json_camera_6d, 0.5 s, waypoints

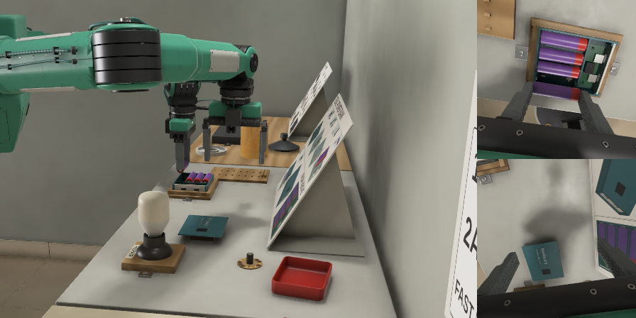R -9 -5 1235, -2 97 25, 99 5 -11, 110. L -148 6 1484, -3 96 26, -12 26 -96, 64. Camera 460, 2 -97 -25
{"right": {"position": [-0.009, -0.005, 1.235], "rotation": [0.117, -0.247, 0.962, 0.993, 0.052, -0.107], "gripper": 0.110}, "left": {"position": [-0.148, 0.006, 1.484], "rotation": [0.993, 0.056, -0.109, -0.119, 0.259, -0.958], "gripper": 0.064}}

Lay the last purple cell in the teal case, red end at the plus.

{"right": {"position": [-0.009, -0.005, 1.235], "rotation": [0.117, -0.246, 0.962, 0.993, 0.051, -0.107], "gripper": 0.110}, "left": {"position": [-0.147, 0.027, 1.491], "rotation": [0.992, 0.056, -0.109, -0.120, 0.259, -0.959], "gripper": 0.054}}
